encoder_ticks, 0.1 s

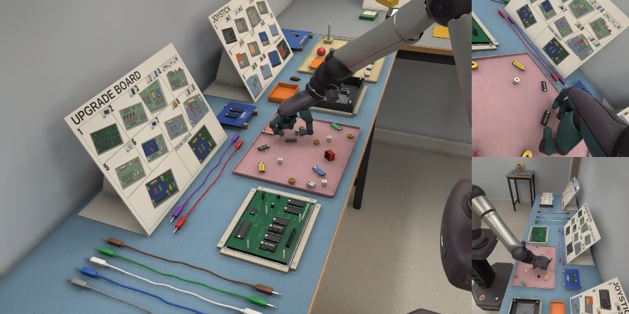R joints 20 32 -12 98 59 39 -92, 559 -166 19, -1 0 -100, 94 33 0, 25, tips 16 20 106, 16 75 108, 6 44 74, -10 40 66, -21 39 60. Torso joints 596. Base. Camera 276 859 693, 33 -75 -57, -92 -39 -3
2270,2411,1909,3164,2718,2496,1005,25,16,20,106,16,75,108,6,44,74,-10,40,66,-21,39,60,596,0,0,2048

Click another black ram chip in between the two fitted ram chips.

2271,2414,1911,3165,2721,2493,1002,25,16,19,106,16,74,107,6,44,74,-10,40,66,-21,39,60,596,0,0,2048
